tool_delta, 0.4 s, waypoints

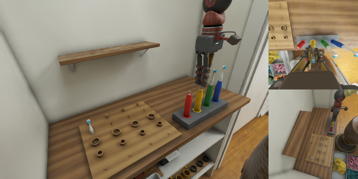R 270 242 495, 1 100 0, 86 -1 50, 12. Base. Camera 432, -3 47 88, 100 7 0

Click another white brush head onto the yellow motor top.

R500500506500500500489 B500500500
